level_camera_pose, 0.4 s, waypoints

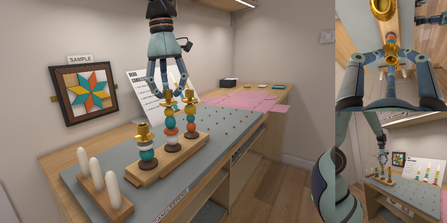R -8 89 452, 0 100 0, 13 0 -99, 34, tips 0 -25 146, 21 12 146, -21 13 146. Base. Camera 1109, -3 31 95, 100 9 0
R498522363500600500513500401034t500500500i500500500m500500500 B500500500

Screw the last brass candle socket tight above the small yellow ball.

R498522363501600499577499436025t500504500i496498500m504498500 B500499500
